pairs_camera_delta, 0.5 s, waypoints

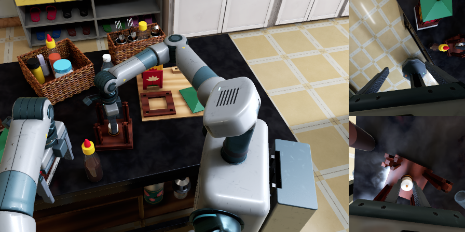R -265 45 1444, -3 66 75, -35 -71 61, 39. L -317 167 920, -4 67 75, 16 -73 66, 128. Base. Camera 1188, 4 -66 -75

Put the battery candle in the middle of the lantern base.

R: position x=-1 y=+10 z=+10 rotation rx=-0.1 ry=-0.2 rz=-0.4 grip=-10 | L: position x=+0 y=+0 z=+0 rotation rx=+0.1 ry=+0.0 rz=+0.0 | base forward=+0 left=+0 turn_left=+0.0
